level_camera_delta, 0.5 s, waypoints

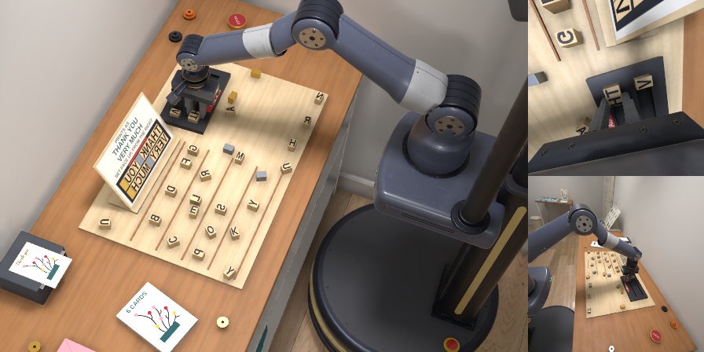R -112 1582 1231, -1 100 1, -95 -1 32, 24. Base. Camera 1617, 3 84 55, 100 -4 0

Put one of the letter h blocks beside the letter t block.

R500492500500500500515 B500500500
